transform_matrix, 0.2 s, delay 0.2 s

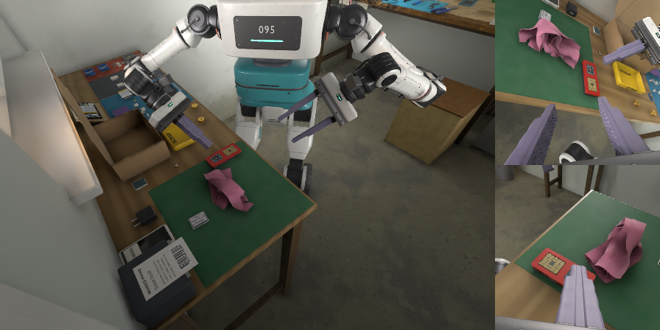R 429 -136 67, 19 74 -65, 97 -25 0, 0. L 382 107 122, 21 -77 -60, -45 -62 64, 61. Base. Camera 934 148 584, -64 -20 -74, -23 97 -7
right matrix: 0.160 0.970 0.185 0.429 0.625 -0.245 0.741 -0.136 0.764 -0.003 -0.645 0.067; gripper: 0.000
left matrix: 0.870 -0.445 0.211 0.382 -0.130 -0.621 -0.773 0.107 0.476 0.645 -0.598 0.122; gripper: 0.061
base: 0.000 0.000 0.000

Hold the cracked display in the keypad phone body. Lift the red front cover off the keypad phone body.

right matrix: 0.160 0.970 0.184 0.429 0.624 -0.244 0.743 -0.136 0.765 -0.004 -0.644 0.067
left matrix: 0.837 -0.541 0.079 0.388 -0.341 -0.630 -0.698 0.008 0.427 0.557 -0.712 0.110
